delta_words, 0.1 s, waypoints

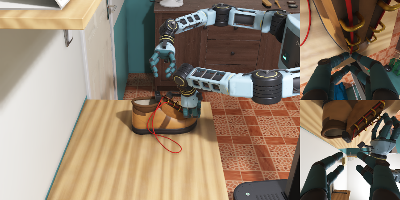R 44 630 1271, -15 53 -84, 98 0 -18, 30, tips 18 -23 131, 19 23 131, -19 23 131, -19 -23 131. L 175 788 1206, 24 94 26, 26 -32 91, 2, tips 18 10 130, 19 -8 130, -19 -7 129, -19 6 129. Base. Camera 875, 0 51 86, 100 0 0

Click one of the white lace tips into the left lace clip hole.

R right 0 close 1i500500500m500500500r500500500 L right 0 tipaway 0 close 2t500496498i500506498m500505498r500496499
